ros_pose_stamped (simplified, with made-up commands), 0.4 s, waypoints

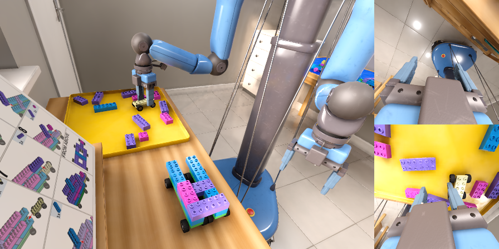R 361 -357 81, 1 1 -100, 5 -100 -1, 52. L 296 261 94, 0 0 -100, 0 -100 0, 94. Base. Camera 773 262 472, -61 -55 -57, -70 71 7
right_pose: {position: {x: 0.3607, y: -0.3574, z: 0.0811}, orientation: {x: -1.000, y: -0.025, z: -0.004, w: 0.004}}
right_gripper: {position: 0.0524}
left_pose: {position: {x: 0.2956, y: 0.2612, z: 0.0938}, orientation: {x: -1.000, y: -0.001, z: -0.001, w: 0.001}}
left_gripper: {position: 0.0940}
base: {forward: 0.0000, left: 0.0000, turn_left: 0.000}

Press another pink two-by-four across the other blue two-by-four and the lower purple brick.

right_pose: {position: {x: 0.3023, y: -0.4985, z: 0.0604}, orientation: {x: -0.993, y: 0.121, z: -0.001, w: -0.001}}
left_pose: {position: {x: 0.2956, y: 0.2611, z: 0.0937}, orientation: {x: -1.000, y: -0.001, z: -0.001, w: 0.001}}
base: {forward: 0.0001, left: 0.0001, turn_left: 0.000}
